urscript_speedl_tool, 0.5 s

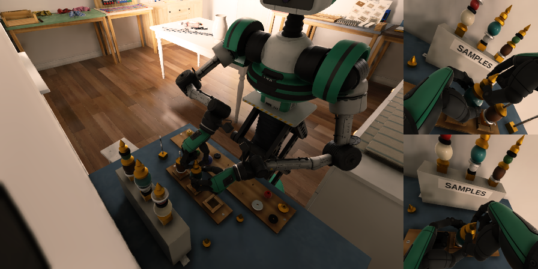R -18 567 475, 7 96 -26, -93 -3 -35, 10, tips 18 29 107, 18 64 108, 6 44 64, -10 40 57, -22 41 52. L -14 606 471, -82 33 46, 49 -1 87, 38, tips 15 -17 124, 24 -70 126, 6 -70 125, -10 -42 56, -22 -42 51. Base. Camera 702, 0 66 76, 100 -1 0

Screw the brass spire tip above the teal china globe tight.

speedl(in_tool([0.001, 0.000, -0.004, 0.09, 0.01, -0.32]), a=5) # right
rq_move(203) # right
set_thumb([-0.003, -0.018, 0.001]) # right
set_index([-0.002, 0.018, 0.000]) # right
set_middle([0.000, 0.000, 0.005]) # right
set_ring([0.000, 0.000, 0.004]) # right
set_little([0.000, 0.000, 0.004]) # right
speedl(in_tool([0.000, 0.000, 0.000, 0.00, 0.00, 0.00]), a=5) # left
rq_move(193) # left
set_thumb([0.000, 0.000, 0.000]) # left
set_index([0.000, 0.000, 0.000]) # left
set_middle([0.000, 0.000, 0.000]) # left
set_ring([0.000, 0.000, 0.000]) # left
set_little([0.000, 0.000, 0.000]) # left
set_base([0.000, 0.000, 0.000])
